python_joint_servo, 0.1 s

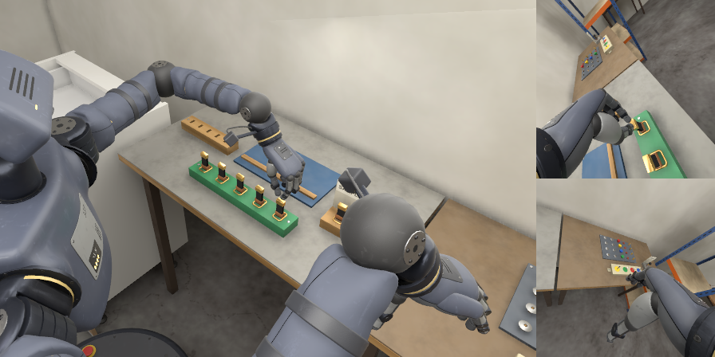R joints 119 54 -84 86 -95 89 -148, 579 -321 333, 0 0 -100, 100 0 0, 96, tips 15 -12 123, 21 106 124, 4 106 125, -13 107 122, -28 104 102. L joints 91 54 -85 107 93 -59 -1, 531 156 109, 0 0 -100, -59 80 1, 0, tips 15 -37 123, 16 -54 125, 6 -44 74, -10 -41 66, -21 -39 59. Torso joints 566. Base. Camera 313 -547 802, 19 73 -66, 97 -22 3
right.servo_j([2.069, 0.949, -1.459, 1.507, -1.656, 1.557, -2.587])
right.gripper.move(0.096)
right.move_thumb(0.015, -0.012, 0.123)
right.move_index(0.021, 0.106, 0.124)
right.move_middle(0.004, 0.106, 0.125)
right.move_ring(-0.013, 0.107, 0.122)
right.move_little(-0.028, 0.104, 0.102)
left.servo_j([1.594, 0.948, -1.481, 1.866, 1.626, -1.030, -0.017])
left.gripper.move(0.000)
left.move_thumb(0.015, -0.037, 0.123)
left.move_index(0.016, -0.054, 0.125)
left.move_middle(0.006, -0.044, 0.074)
left.move_ring(-0.010, -0.041, 0.066)
left.move_little(-0.021, -0.039, 0.059)
torso.move(0.566)
base.move(0.000, 0.000, 0.000)

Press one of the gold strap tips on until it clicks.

left.servo_j([1.590, 0.948, -1.483, 1.866, 1.623, -1.027, -0.017])
left.move_thumb(0.016, -0.047, 0.120)
left.move_index(0.018, -0.045, 0.121)
left.move_middle(0.006, -0.044, 0.071)
left.move_ring(-0.010, -0.041, 0.063)
left.move_little(-0.021, -0.039, 0.056)
